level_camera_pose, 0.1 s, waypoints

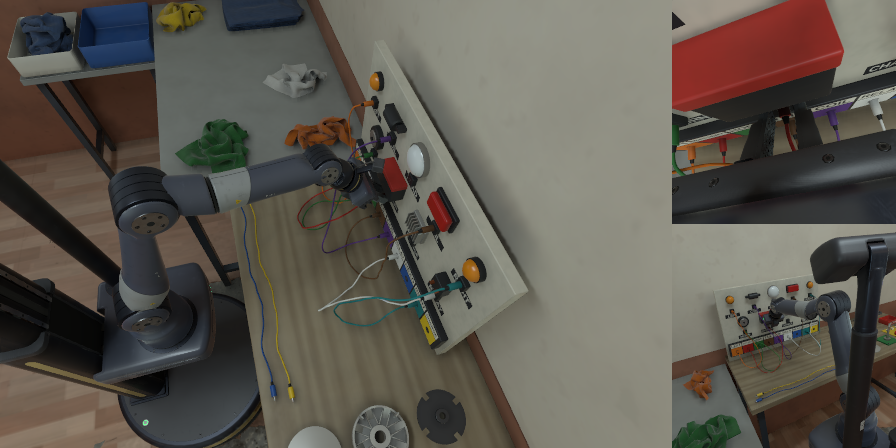R 146 749 544, 67 71 20, 28 1 -96, 23. Base. Camera 925, 4 86 52, 100 -4 0
R536687386567571520528501404023 B500500500

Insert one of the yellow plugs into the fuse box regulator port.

R516682381567571520528501404023
